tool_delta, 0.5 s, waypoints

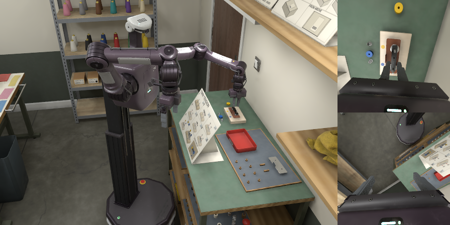R -2 741 1097, 0 100 0, 39 0 92, 110. L 455 1137 1829, 0 100 0, 99 0 12, 18. Base. Camera 1238, -1 55 84, 100 1 0

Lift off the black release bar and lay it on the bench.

R500500500500500500500 L500500532500500500500 B500500500
